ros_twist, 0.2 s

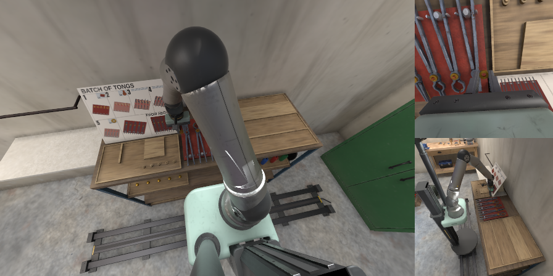R 450 194 72, -1 0 -100, 0 100 0, 21. Base. Camera 0 137 684, 52 -10 -85, -19 -98 0

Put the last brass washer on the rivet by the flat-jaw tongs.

twist: {linear: {x: 0.070, y: -0.095, z: -0.031}, angular: {x: 0.00, y: 0.00, z: 0.00}}
gripper: {position: 0.000}
cmd_vel: {linear: {x: 0.000, y: 0.000}, angular: {z: 0.00}}
